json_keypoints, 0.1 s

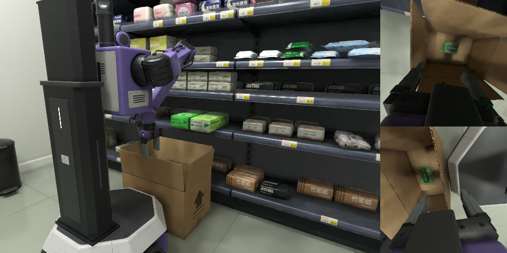R 257 -36 470, 10 0 -100, -100 0 -10, 80. L 417 137 507, 17 -14 -98, -2 -99 14, 94. Camera -588 -779 862, 83 50 -23, 52 -85 1
{"right": {"points": [245.0, -35.9, 589.6, 306.7, -35.9, 475.2, 207.0, -35.9, 465.2]}, "left": {"points": [396.8, 153.4, 623.9, 416.0, 80.1, 514.8, 418.4, 193.0, 498.9]}}

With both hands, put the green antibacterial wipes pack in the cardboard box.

{"right": {"points": [247.9, -35.8, 559.5, 309.6, -35.6, 445.0, 209.9, -35.8, 435.1]}, "left": {"points": [396.8, 153.3, 624.0, 416.0, 80.0, 514.8, 418.4, 192.9, 499.0]}}
